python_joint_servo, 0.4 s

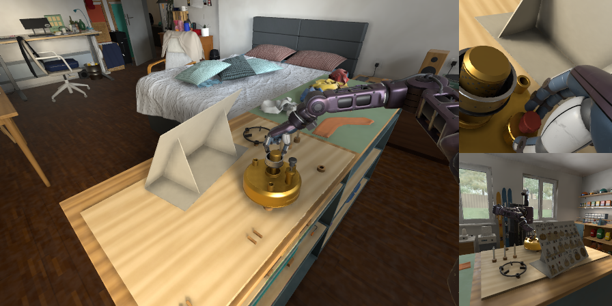R joints 48 98 -59 103 97 -41 9, 420 -436 133, 0 17 -99, 100 -4 -1, 27, tips 13 20 105, 20 59 105, 6 59 105, -9 34 56, -18 33 50. Torso joints 682. Base. Camera 418 204 573, 20 -79 -58, -97 -24 -1
arm.servo_j([0.837, 1.710, -1.022, 1.797, 1.691, -0.723, 0.165])
arm.gripper.move(0.027)
arm.move_thumb(0.013, 0.020, 0.105)
arm.move_index(0.020, 0.059, 0.105)
arm.move_middle(0.006, 0.059, 0.105)
arm.move_ring(-0.009, 0.034, 0.056)
arm.move_little(-0.018, 0.033, 0.050)
torso.move(0.682)
base.move(0.000, 0.000, 0.000)

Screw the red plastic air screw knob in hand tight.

arm.servo_j([0.943, 1.479, -0.960, 1.371, 2.119, -1.247, -0.892])
arm.move_thumb(0.013, 0.019, 0.104)
arm.move_index(0.020, 0.060, 0.105)
arm.move_ring(-0.009, 0.034, 0.055)
